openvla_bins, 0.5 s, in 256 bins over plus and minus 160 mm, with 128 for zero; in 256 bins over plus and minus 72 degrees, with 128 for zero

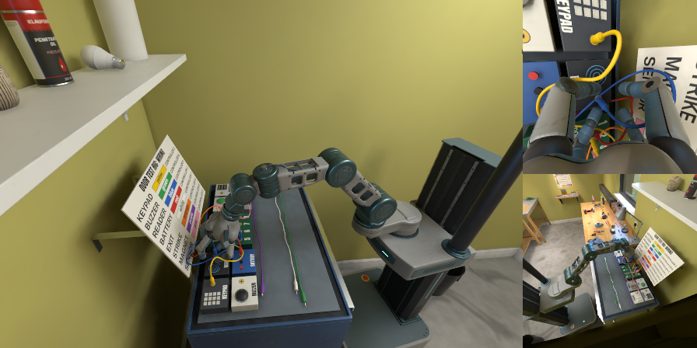R -164 252 782, -42 81 42, -71 -58 40, 51, tips 0 -33 157, 34 0 157, 0 36 158, -33 0 158. Base. Camera 1676, -1 -83 -55

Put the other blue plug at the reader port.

135 134 122 128 128 128 76 128 128 128 128 128 128 128 126 128 128 128 128 128 128 128
